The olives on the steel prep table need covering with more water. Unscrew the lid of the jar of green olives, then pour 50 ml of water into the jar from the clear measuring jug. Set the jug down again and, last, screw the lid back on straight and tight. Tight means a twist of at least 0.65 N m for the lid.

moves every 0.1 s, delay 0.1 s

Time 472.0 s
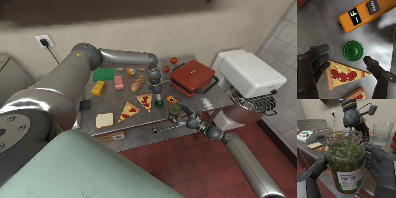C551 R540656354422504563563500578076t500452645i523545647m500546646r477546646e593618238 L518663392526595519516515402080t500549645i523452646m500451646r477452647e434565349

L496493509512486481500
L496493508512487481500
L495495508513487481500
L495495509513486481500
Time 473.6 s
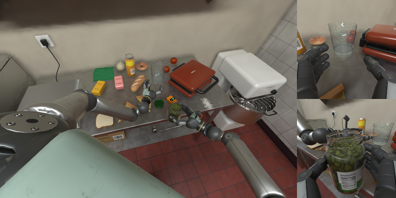C551 R540657354422504563563500578076t500452645i523545647m500546646r477546646e593618238 L510660413529509595595502470080t500549645i523452646m500451646r477452647e434605330

L500498500503497497500
hold
hold
hold
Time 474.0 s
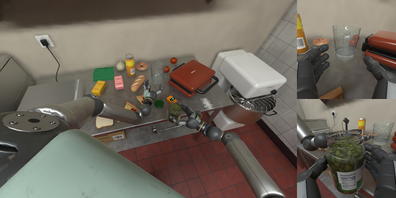C551 R540657354422503563563500578076t500452645i523545647m500546646r477546646e593618238 L510660414526505596597500474080t500549645i523452646m500451646r477452647e436607329

hold
hold
L500498499
L500497500
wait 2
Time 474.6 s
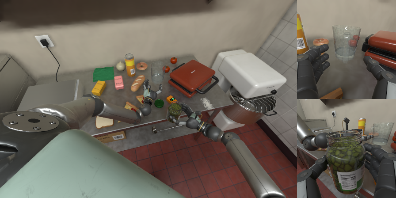C551 R540657354422503563563500578076t500452645i523545647m500546646r477546646e593618238 L510659415526505596597500474080t500549645i523452646m500451646r477452647e437607329

L501498499t500501500i500501500m500501500
L501499501t500497500i500505500m500505500r500504500
L502499505t500494500i500508500m500508500r500508500
L502499508t500490500i500511500m500511500r500511500
L504500511500499500500t500490500i500511500m500512500r500512500e508506496
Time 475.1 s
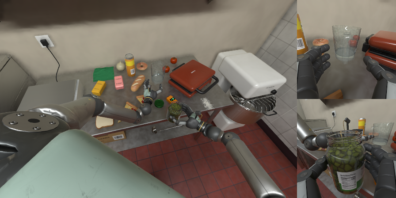C551 R540657354422503563563500578076t500452645i523545647m500546646r477546646e593618238 L510660417526505596597500474073t500547645i523457646m500457646r477457647e438607329

L505501512t500492500i500512500m500512500r500512500e510510493
L504501513t500492500i500512500m500512500r500512500e511509493
L504501514500499500500t500490500i500505500m500505500r500505500e513507494
L504501512t500489500i500505500m500505500r500505500e514506496
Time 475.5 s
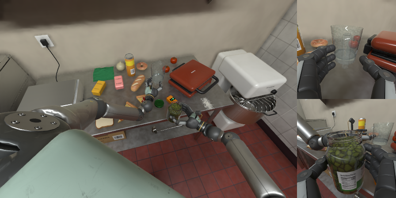C551 R540657354422503563563500578076t500452645i523545647m500546646r477546646e593618238 L512661423525505597597500475050t500537645i523470647m500470646r477470647e442611326

L503500509t500496500m500502500e512504497
L501499505t500488497i500509498m500509498r500509498e508503497
L501498502t500498500i500502500m500502500r500502500e507503496
Lt500495499i500502500m500502500r500502500
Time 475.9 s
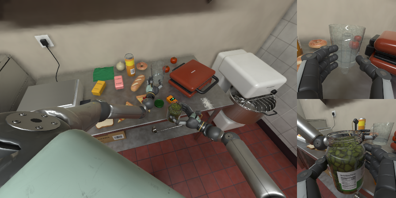C551 R540656354422504563563500578076t500452645i523545647m500546646r477546646e593618238 L513661427524505597597500476035t500528644i523476646m500475646r477476646e445612325

Lt500501501i500498501m500498501r500497501
hold
hold
Li500499500
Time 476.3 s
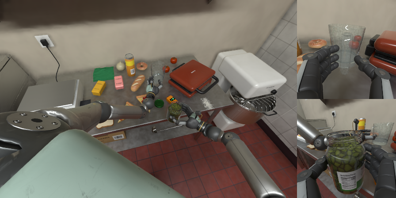C551 R540657354422503563563500578076t500452645i523545647m500546646r477546646e593618238 L513662428524505597597500476035t500528645i523474647m500475646r477474647e445612325

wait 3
L498498497t500497500i500503500m500503500r500504500
L497498496t500496500i500505500m500505500r500505500
Lt500496500r500505500e499503497
Lt500496500i500505500m500505500r500505500
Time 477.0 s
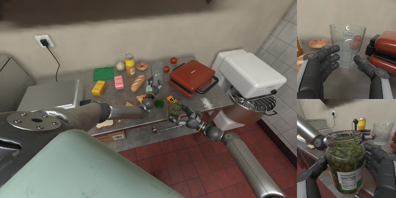C551 R540656354422503563563500578076t500452645i523545647m500546646r477546646e593618238 L513661427524505597597500476029t500525645i523478647m500478646r477478647e444613324

Lt500496500i500505500m500505500r500505500
Lt500496500i500505500m500505500r500505500
Lt500496500i500505500m500505500r500505500
Lt500496500i500505500m500505500r500505500
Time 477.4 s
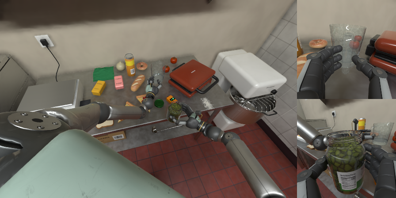C551 R540656354422503563563500578076t500452645i523545647m500546646r477546646e593618238 L513661427524505597597500476020t500521645i523483647m500483647r477483647e444613324

Lt500501500i500505500m500501500r500505500
Lt500494498i500503499m500503499r500503499
Lt500482492i500508496m500509496r500508496
Lt500470485i500513494m500514494r500513494
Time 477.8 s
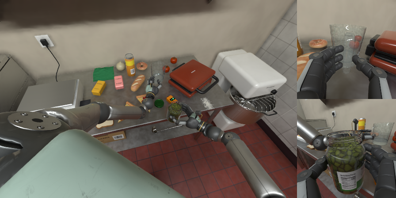C551 R540656354422503563563500578076t500452645i523545647m500546646r477546646e593618238 L513661427524505597597500476018t500521645i523485647m500485646r477485647e444613324

Lt500469483i500515493m500516493r500516493
Lt500470485
L499497498t500471485
L499495498
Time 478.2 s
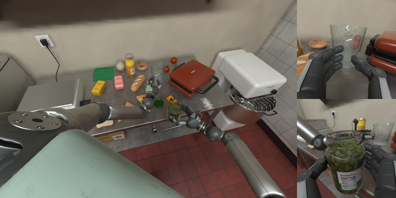C551 R540656354422503563563500578076t500452645i523545647m500546646r477546646e593618238 L513661427524505597597500476016t500518644i523485646m500485646r477485646e444613324

L500493498
L500488497502500500500
L499483496503500499500
L499479495504500499500
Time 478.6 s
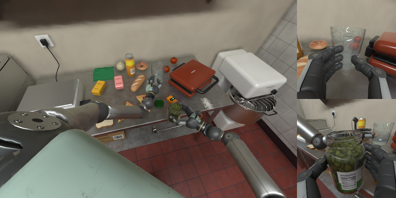C551 R540656354422503563563500578076t500452645i523545647m500546646r477546646e593618238 L513658426524504597597500476016t500519644i523485647m500485646r477486646e441612325

L499475495505500499500
L499477496505500499500i500517492
L499481497505500499500
L500486497
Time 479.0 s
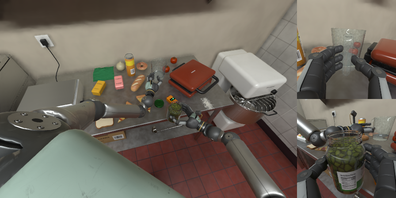C551 R540656354422504563563500578076t500452645i523545647m500546646r477546646e593618238 L512649425524499597597500476016t500519644i523485647m500485646r477486646e438610326

L500490497
L500494497502500499500
hold
L500497498
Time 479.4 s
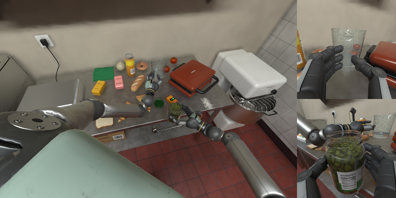C551 R540656354422504563563500578076t500452645i523545647m500546646r477546646e593618238 L512648425524498597597500476016t500519644i523485647m500485646r477486646e437610326

hold
hold
L499496498502501500500
L498495497501502501500
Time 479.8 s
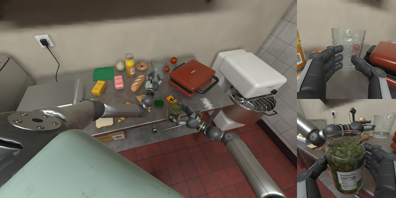C551 R540656354422504563563500578076t500452645i523545647m500546646r477546646e593618238 L512647425525497597597500475016t500519644i523485647m500485646r477486646e437610326

L496494496500505502500e487490505
L494492495499508502500
L491490495498511503500
L490489494498514504500
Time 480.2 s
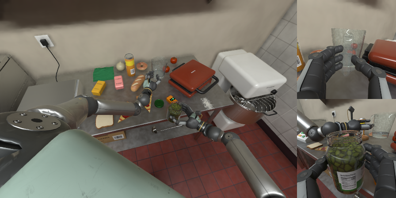C551 R540657354422503563563500578076t500452645i523545647m500546646r477546646e593618238 L510646424536502593593503464016t500519644i523485647m500485646r477486646e426604328

L489487494497517505500
L487485493496519507500
L486484492496520507500
L487483492495521507500
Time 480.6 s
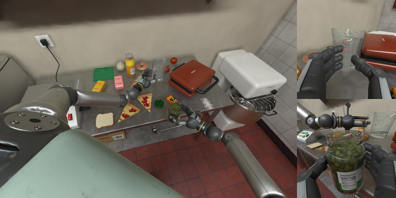C551 R540657354422503563563500578076t500452645i523545647m500546646r477546646e593618238 L505641421559512580580509440016t500519644i523485647m500485646r477486646e409589330

L488483491495521507500i500518492r500514495
L488483490496521508500
L489483490496521508500
L490482490496520508500
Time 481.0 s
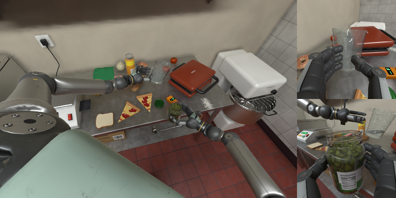C551 R540657354422503563563500578076t500452645i523545647m500546646r477546646e593618238 L501635418578526557556512418016t500519644i523485647m500485646r477486646e398575330

L491482488496520509500e494475504
L492482487496520509500
L494481486497521509500
L496482485497521510500
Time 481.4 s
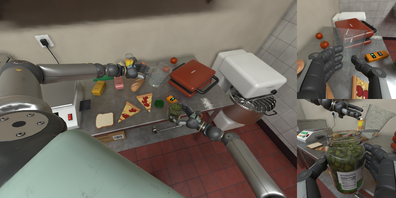C551 R540657354422503563563500578076t500452645i523545647m500546646r477546646e593618238 L497629412586541530527513405016t500519644i523485647m500485646r477485646e395565331

L497482483497520510500
L499481481498519510500
L501481479499519511500
L503481478499520511500
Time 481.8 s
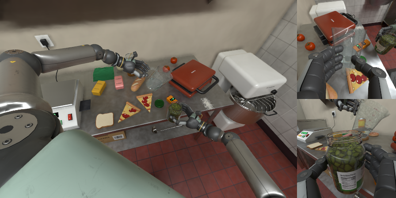C551 R540657354422504563563500578076t500452645i523545647m500546646r477546646e593618238 L496622404583556503496511401016t500518644i523485647m500485646r477485646e399558335

L505481477500519511500
L507482475501518512500
L509482472502518512500e525476515
Re499498505 L510482471502517512500e525476514
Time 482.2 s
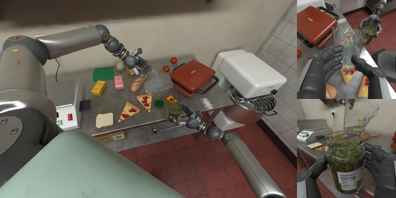C551 R540658354422504563563500578076t500452645i523545647m500546646r477546646e593618238 L498617393569570483468509406016t500518644i523485647m500485646r477485646e407550340

L510484473502514511500e522481511
L509487475503512509500e519486508
Re500498504 L508488479503510507500e517487507
L506492483502507505500e514490505
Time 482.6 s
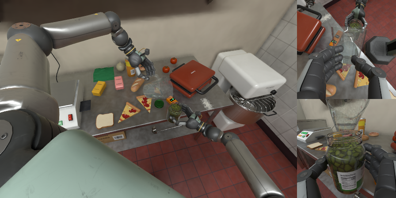C551 R540657354422503563563500578076t500452645i523545647m500546646r477546646e592618238 L501612383555580474450507414016t500518644i523485646m500485646r477485646e413543343

Re501505501 L504494488501504504500e512495505
L504493492501503502500
hold
hold
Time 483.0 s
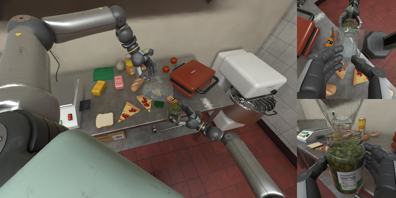C551 R540657354422503563563500578076t500452645i523545647m500546646r477546646e593618238 L503609380550582473446506416016t500518644i523485646m500485646r477485646e414540344

L499498498499500499500
hold
hold
hold
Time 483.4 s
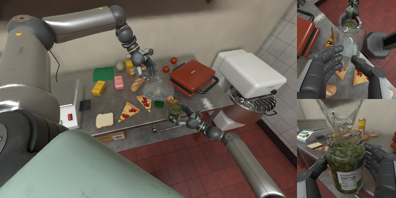C551 R540657354422504563563500578076t500452645i523545647m500546646r477546646e593618238 L503610380550582472446505416016t500518644i523485646m500485646r477485646e415540344

L500498497500500500500t500472486i500518491m500517493r500515494
L501498496
L501499496
hold
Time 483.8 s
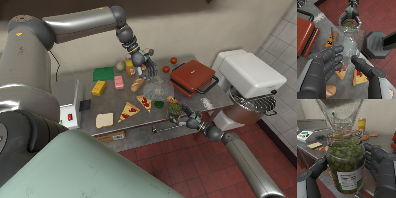C551 R540657354422504563563500578076t500452645i523545647m500546646r477546646e593618238 L503610380550582472445505416016t500518644i523485646m500485646r477485646e415540344

hold
hold
hold
hold
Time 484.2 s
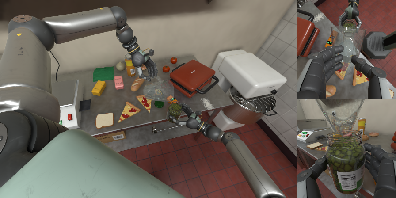C551 R540657354422504563563500578076t500452645i523545647m500546646r477546646e593618238 L503610380550582472446505416016t500519644i523485646m500485646r477485646e415540344

hold
hold
hold
hold
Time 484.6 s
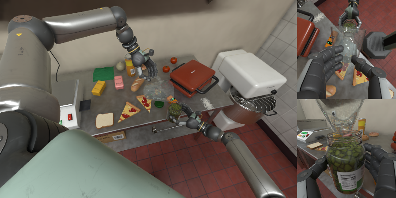C551 R540657354422504563563500578076t500452645i523545647m500546646r477546646e593618238 L503610380550582472446505416016t500519644i523485646m500485646r477485646e415540344

hold
hold
hold
hold
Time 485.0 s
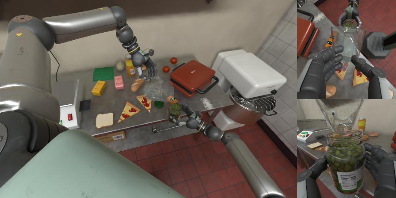C551 R540657354422504563563500578076t500452645i523545647m500546646r477546646e593618238 L503610380550582472446505416016t500519644i523485646m500485646r477485646e415540344

hold
hold
hold
hold
